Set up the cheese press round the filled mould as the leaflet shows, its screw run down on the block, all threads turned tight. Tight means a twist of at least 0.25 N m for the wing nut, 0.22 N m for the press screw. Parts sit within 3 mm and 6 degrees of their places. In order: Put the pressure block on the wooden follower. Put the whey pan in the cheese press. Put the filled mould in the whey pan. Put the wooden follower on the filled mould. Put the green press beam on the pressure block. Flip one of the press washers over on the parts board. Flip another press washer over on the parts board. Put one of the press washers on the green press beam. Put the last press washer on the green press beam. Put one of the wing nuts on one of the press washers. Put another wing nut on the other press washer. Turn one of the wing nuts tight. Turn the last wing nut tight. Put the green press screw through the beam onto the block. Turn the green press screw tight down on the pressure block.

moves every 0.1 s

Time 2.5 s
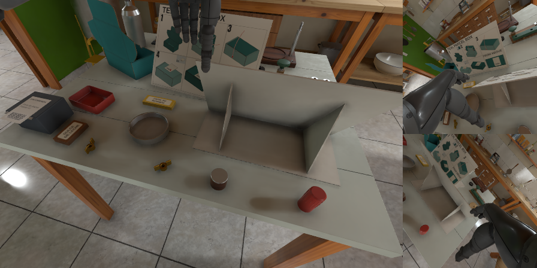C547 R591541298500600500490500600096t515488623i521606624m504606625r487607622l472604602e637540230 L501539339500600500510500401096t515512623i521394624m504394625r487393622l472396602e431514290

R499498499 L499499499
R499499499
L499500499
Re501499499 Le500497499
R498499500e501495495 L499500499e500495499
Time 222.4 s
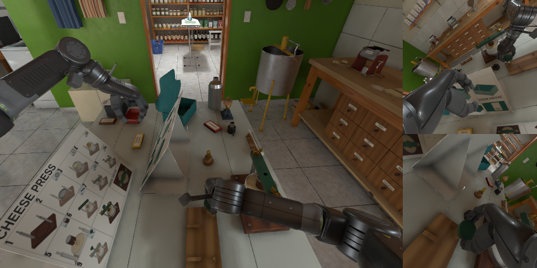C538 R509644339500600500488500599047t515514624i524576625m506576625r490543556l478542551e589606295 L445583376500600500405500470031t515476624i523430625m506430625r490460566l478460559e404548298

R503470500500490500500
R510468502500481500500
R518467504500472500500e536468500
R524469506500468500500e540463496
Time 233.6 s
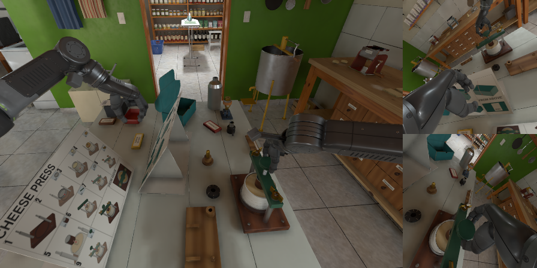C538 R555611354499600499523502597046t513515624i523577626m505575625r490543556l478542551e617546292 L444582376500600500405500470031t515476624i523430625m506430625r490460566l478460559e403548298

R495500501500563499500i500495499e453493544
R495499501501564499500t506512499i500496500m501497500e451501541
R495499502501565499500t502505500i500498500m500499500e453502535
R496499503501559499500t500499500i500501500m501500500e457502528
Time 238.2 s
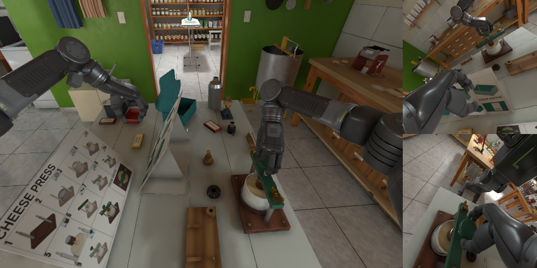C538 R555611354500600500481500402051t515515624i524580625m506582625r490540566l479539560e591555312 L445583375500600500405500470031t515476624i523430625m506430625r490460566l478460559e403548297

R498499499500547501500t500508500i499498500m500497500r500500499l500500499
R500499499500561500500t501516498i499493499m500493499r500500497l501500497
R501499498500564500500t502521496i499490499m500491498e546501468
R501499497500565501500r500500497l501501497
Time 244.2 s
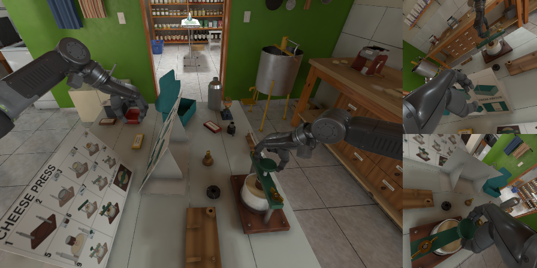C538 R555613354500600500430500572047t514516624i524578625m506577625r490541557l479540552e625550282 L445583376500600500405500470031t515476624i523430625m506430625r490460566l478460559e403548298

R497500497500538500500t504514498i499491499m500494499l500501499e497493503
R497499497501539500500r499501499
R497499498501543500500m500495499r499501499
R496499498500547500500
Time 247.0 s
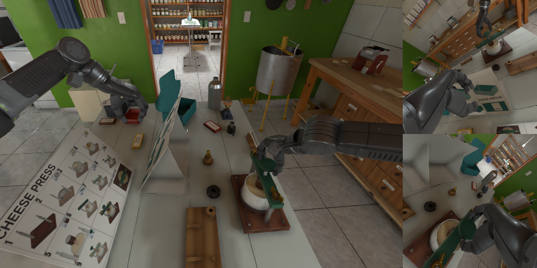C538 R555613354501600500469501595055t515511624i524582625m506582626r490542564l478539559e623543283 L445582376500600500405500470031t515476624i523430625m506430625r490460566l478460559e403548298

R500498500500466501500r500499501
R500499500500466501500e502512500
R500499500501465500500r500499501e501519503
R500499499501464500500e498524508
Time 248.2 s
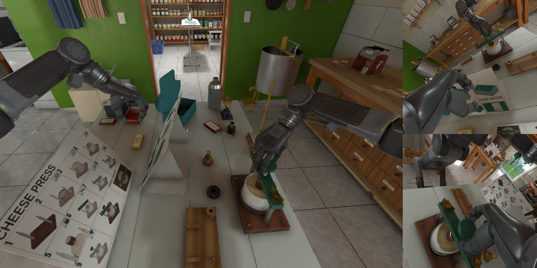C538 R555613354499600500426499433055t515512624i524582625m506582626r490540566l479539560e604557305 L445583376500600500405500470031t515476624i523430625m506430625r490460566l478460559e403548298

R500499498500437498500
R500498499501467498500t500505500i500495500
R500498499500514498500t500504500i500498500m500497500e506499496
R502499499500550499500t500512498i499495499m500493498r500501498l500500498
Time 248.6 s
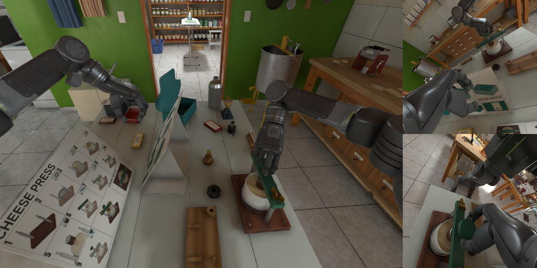C538 R555612353500600500460500409050t514515624i524579626m506581626r490540566l479539560e596556310 L445582375500600500405500470031t515476624i523430625m506430625r490460566l478460559e404548297

R503499499500563499500t502519497i499491499m500490498r500500497e543500472
R502500499500565500500t503520497i499491499l501500497
R501499499501565500500t504520496i499488498m500490498r500500497
R501499498501562500500r500500497l501501498e541495459
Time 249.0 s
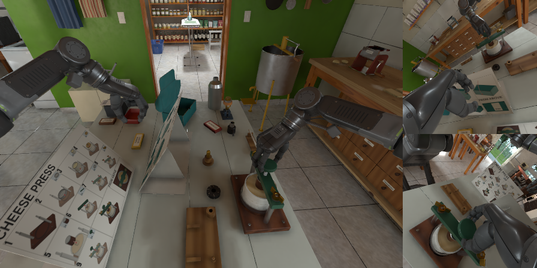C538 R555613354501600500404501472047t513517624i524579625m506578625r490540563l479539557e613557297 L445583375500600500405500470031t515476624i523430625m506430625r490460566l478460559e403548297

R500499498501558500500l500500498
R500499499500553500500t505520497r500500497l500500498e524487469 Le502500500
R499499499501547501500
R499499498501542501500i498489499r500501497l500501498
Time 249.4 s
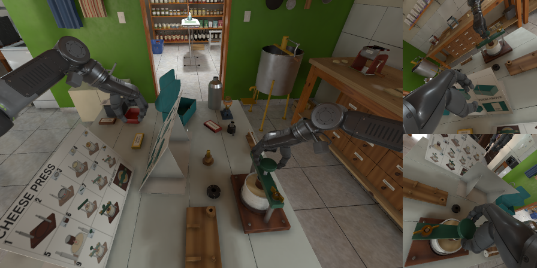C538 R555612354501600499410501544047t515517624i524579625m506577625r490540559l479540554e623552285 L445582375500600500405500470031t515476624i523430625m506430625r490460566l478460559e403548298

R499499498501539500500t503519496m500492498l500501498
R499500498500538500500t503518497i498490499r500501498l500501498e502489495
R498500498500538500500t503517497m500493499l500501498
R498500498501537500500r500501499
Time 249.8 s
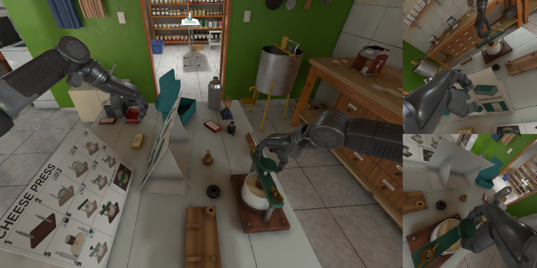C538 R555613354500600499445501584047t515516624i524579625m506577625r490541557l478541552e625549282 L445582376500600500405500470031t515476624i523430625m506430625r490460566l478460559e403548298

R498500499501539499500i499490499
R498500499500544499500e486495520
R498500500500548500500r499501499
R498500500501553500500
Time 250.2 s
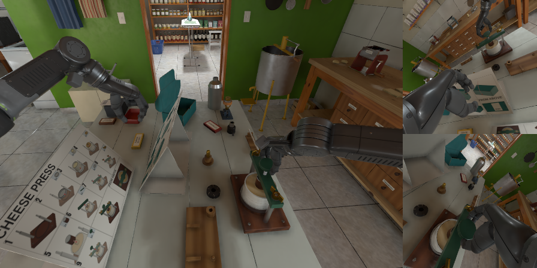C538 R555613354499600499502501600047t515516624i524578625m506577625r490542556l478541551e620547288 L445582376500600500405500470031t515476624i523430625m506430625r490460566l478460559e403548298

R498500500500559499500i499492499m500494499e462495542
R498500500500563499500t504517497m500495499r500501500
R498500501500565499500t504515498i499494499m500496499e453499541
R499500501500564499500t502506500i500497500m500498500e453500535
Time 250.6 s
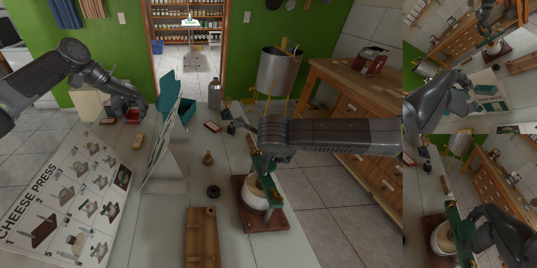C538 R555614354499600500576501565047t513515624i523577625m506577625r490543556l478542551e605547304 L445583376500600500405500470031t515476624i523430625m506430625r490460566l478460559e404548298

R499499501500561499500t501500500i500501500m500501500r500499500
R499499501500525499500t502499500i500502500m500501500e480498512
R500500500500477499500t502499500i500503500m500502500
R501499498500445499500t501498500i500503500m500501500
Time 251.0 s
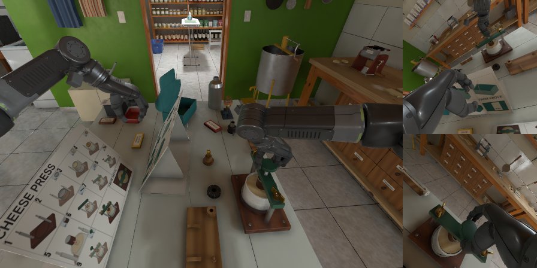C538 R555613354500600500593500536051t514513624i524579625m505579625r490542556l478542551e598545307 L445583375500600500405500470031t515476624i523430625m506430625r490460566l478460559e404548297

R501498496500437500500t500498500m500502500e541495469
R501498497500435500500t500498500e545498462
R500498499500436500500m500502500
R500499500500440500500t500500499m501501500r500498502l500499501
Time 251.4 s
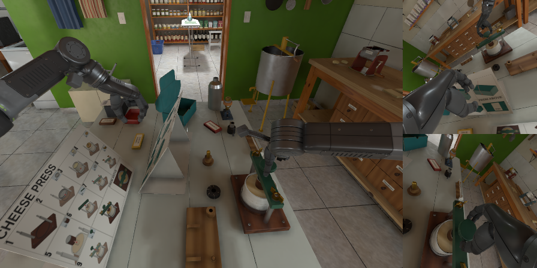C538 R555614354500600499532501595056t514510624i524581625m505581625r490542556l478542551e615546295 L445583376500600500405500470031t515476624i523430625m506430625r490460566l478460559e403548298

R500499500501446500500t500501500r500499506l501498505e528505466
R500499499501450500500r500499505l500499504
R500498499501456500500r500500504l500499503
R500498499500461501500r500500502l500500502
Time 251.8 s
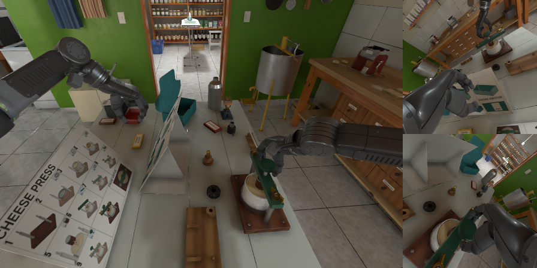C538 R555614354501600499470501596055t515511624i524581625m506582625r490541561l478540555e624547283 L445583376500600500405500470031t515476624i523430625m506430625r490460566l478460559e403548298

R500498500500463501500r500500502
R500498500501464501500r500500502l501500502
R499498500501463501500r500500502
R499499500500463500500r500500502l500500502e496517509 Le501499501
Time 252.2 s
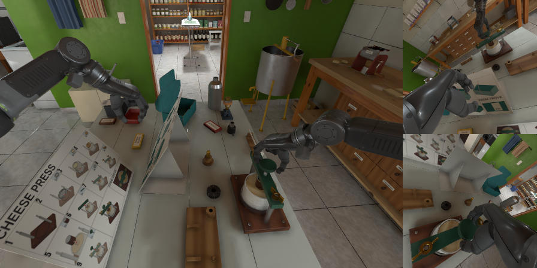C538 R555613354500600500423500564055t515511624i524581625m506582625r490540564l479539557e624549283 L445583376500600500405500470031t515476624i523430625m506430625r490460566l478460559e403548298

R499499499500461500500r500500502l500500502
R500500498500456500500
R499498499501451500500
R498499499500445500500
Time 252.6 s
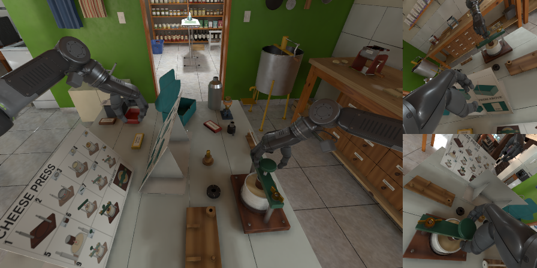C538 R555613354501600500400500510055t515511624i524582625m506582625r490540566l478539559e619555290 L445582376500600500405500470031t515476624i523430625m506430625r490460566l478460559e403547298

R498499499500440500500e462506540
R499499499500437500500
R499498499500436499500t500501500i500499500m500499500e450499540
R499499498500436499500t500505500i500495500m500495500
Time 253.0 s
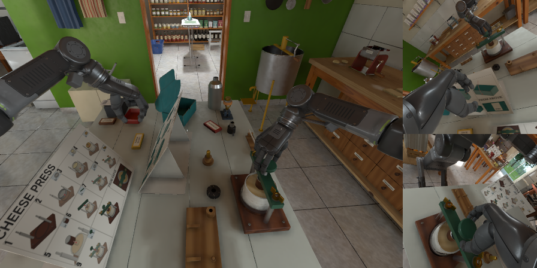C538 R555614354499600500427500431055t515511624i524582625m506582625r490540566l478539559e603557305 L445583375500600500405500470031t515476624i523430625m506430625r490460566l478460559e403548297

R500498499500437499500e453495528
R500499499500454498500t500505500i500499500m500500499
R501499499500478498500t500504500i500498500m500498500
Rt501512499i499494500m500494499r500500498l501500498
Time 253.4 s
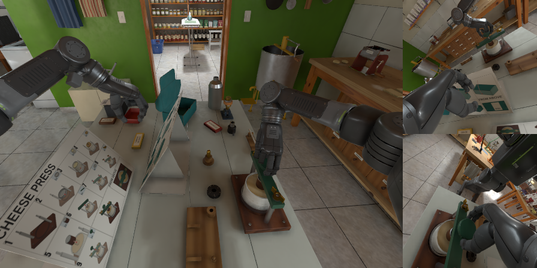C538 R555613354499600499482499402050t515515625i524580625m506580625r490540566l478539559e591555312 L445582375500600500405500470031t515476624i523430625m506430625r490460566l478460559e404547297

Rt501519497i499490499m500490498r500500497
R502499499501500499500t502519496i499490498l501500497
Rt502521496i500488498m500489497r500500497
Rr500500497l501500498
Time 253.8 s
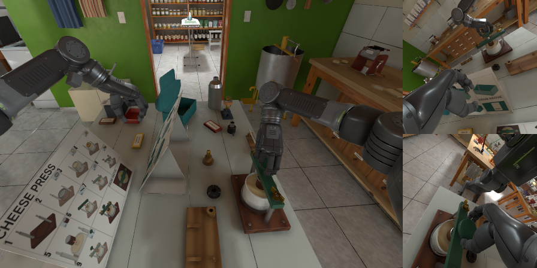C538 R555613354500600500482500402047t514516624i523579625m506578625r490540563l479539556e591555313 L445582375500600500405500470031t515476624i523430625m506430625r490460566l478460559e403547297

R502499499500507499500l500500498
R502499500501530499500m500489498r500500497l500500498
R503499500501552500500e534503481
R503499499501563500500t503519497i498489499r500501497l500501498
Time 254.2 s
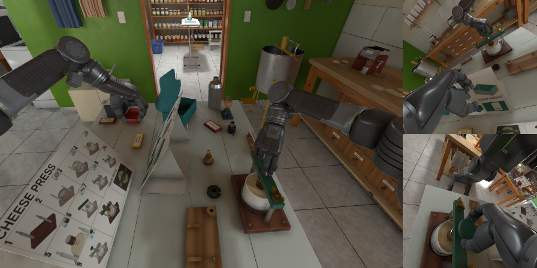C538 R555613354501600500458500409047t514516624i524579625m507578625r490540560l479540554e598556309 L445582375500600500405500470031t515476624i523430625m506430625r490460566l478460559e404547297

R503499499501564500500e548499465
R502499499501565500500t504518497i499490499m499490498r500501498l500501498
R502499499501564500500t504517497r500501498e543495459
R502499499501559501500t504516497i499490499l500501499
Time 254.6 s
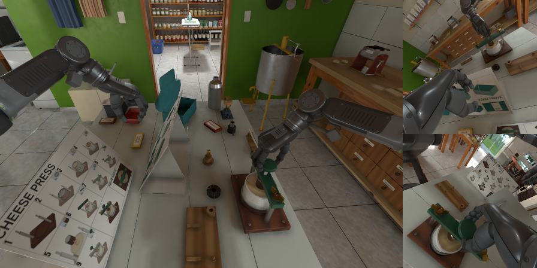C538 R555613354501600500403501474047t514517624i524579626m506578625r490541557l478541552e615555295 L445582375500600500405500470031t515476624i523430625m506430625r490460566l478460559e403547297

R501499499501555501500m500491498r499501499l500501499e528489467
R501499499501549501500t502515497r499501499
R501499499501543500500t501516497
R500499499501539500500t501517497m500490498
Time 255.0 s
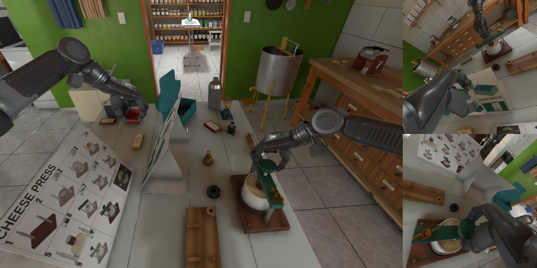C538 R555614354501600500413501550047t516516624i524579626m506578625r490542556l478542551e624552284 L445583376500600500405500470031t515476624i523430625m506430625r490460566l478460559e403548298

R500499499501539500500i499489498r500501500e505491491
R500499499500539500500t501518497e501488497
R500499499500537500500
R500499499500538500500
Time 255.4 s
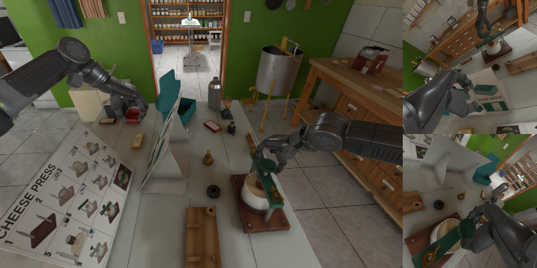C538 R555614354501600500451501587047t516516624i524578625m507578625r490543556l478542551e625549282 L445583376500600500405500470031t515476624i523430625m506430625r490460566l478460559e403548298

R500499499501542500500
R500499500501547500500e483494523
R499499500500551500500
R499499500500557500500t501518497i499491499m500492498
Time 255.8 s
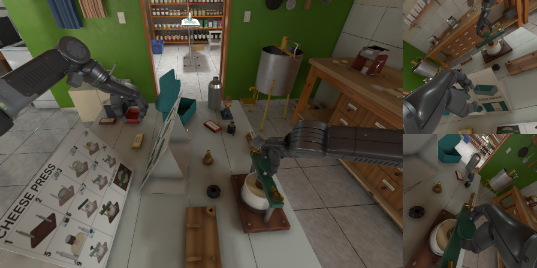C538 R555613354500600500502500600047t516515624i524578625m507577625r490543556l478542551e619547290 L445582376500600500405500470031t515476624i523430625m506430625r490460566l478460559e403547298

R500499500500561500500
R500499501501563500500e455499541
R500499501500564500500t501512499i499496500m500496500
R500499500500565500500t501503500i500501500m499500500e454500532
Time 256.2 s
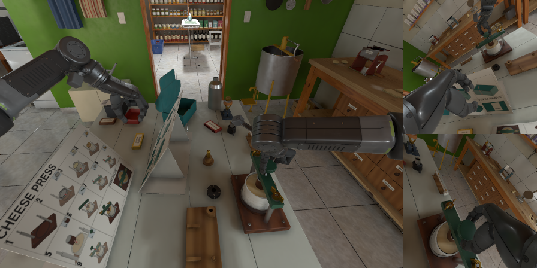C538 R555614354500600501583500556048t513514624i524576625m507576625r490543556l478542551e603547305 L445583376500600500405500470031t515476624i523430625m506430625r490460566l478460559e404548298

R500499500500546500500t502501500i500502500m500501500
R500499500500501499500t503500500i500503500m500502500
R501500499499460500500t503499500i500503500m501502500e524493484
R502500497499439500500t501499500i500504500m500503500
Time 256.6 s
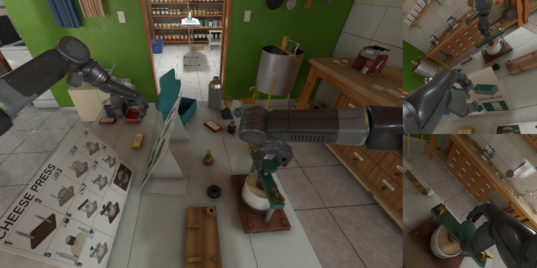C538 R555614354501600501590499544053t515511625i524579625m507578625r490543556l478542551e600546306 L445583375500600500405500470031t515476624i523430625m506430625r490460566l478460559e404547297

R501499497499436500500t500499500i500502500
R500499498499435500500e545501460
R499499499500437500500
R499499499500442501500m500501500r500498502l500499502
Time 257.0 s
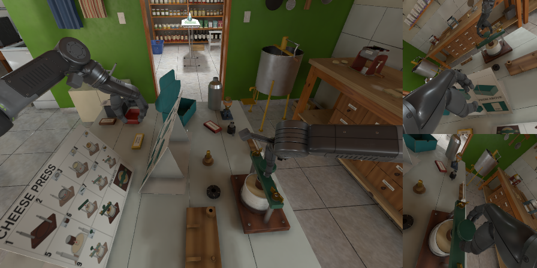C538 R555614354501600500523500597056t515510625i524581625m506581625r490543556l478542551e616546293 L445583376500600500405500470031t515476624i523430625m506430625r490460566l478460559e403548298

R499499499500447501500t500501500r500498504l500498504e525504468
R500498499500453501500r500499503l501497504
R500498499500459501500r500499506l501499505
R499498499500463501500
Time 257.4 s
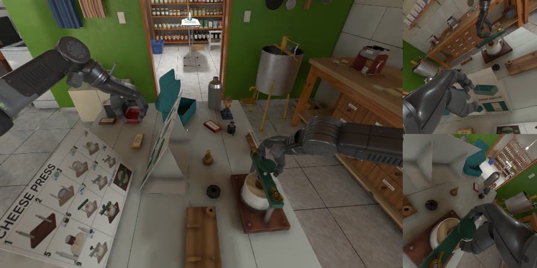C538 R555614354502600500465501594056t515511625i524581625m506582625r490541560l478539555e624547283 L445582376500600500405500470031t515476624i523430625m506430625r490460566l478460559e403547298

R499498500500464501500r500499505
R499498501501465501500r500500502l500500502
R499498500501465501500
R499498499500464501500r500500501e496517510
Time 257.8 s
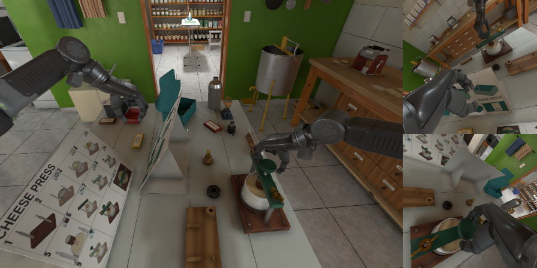C538 R555614354501600500420501561056t515511625i524582625m506582625r490540565l478539559e624549283 L445582376500600500405500470031t515476624i523430625m506430625r490460566l478460559e403547298

R499498499500461500500
R500499499500455500500
R499499499500449500500
R499499499500444500500
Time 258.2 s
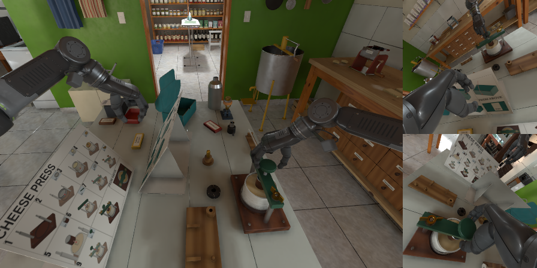C538 R555614354501600500400501504056t515511625i524582625m506582625r490540566l478539559e618555291 L445582376500600500405500470031t515476624i523430625m506430625r490460566l478460559e403547298

R499499499500440499500e460504541
R499499499500437499500
R499499499500436499500t500503500i500499500m500497500e449499540
R500499498500436499500t500505500i499500500m500499500
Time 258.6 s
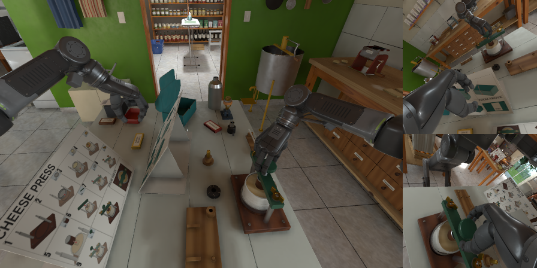C538 R555614354500600501432500427055t515511625i524582625m506582625r490540566l478539559e602557306 L445582375500600500405500470031t515476624i523430625m506430625r490460566l478460559e403547297

R500498499500444499500i500501500
R501499499500485498500t500504500i500501500m500501500e487500507
R501500499500531498500t500503500i500497500m500497500
R503500499500558499500t500511499i500493500m500493499r500500498l501500498e539501476
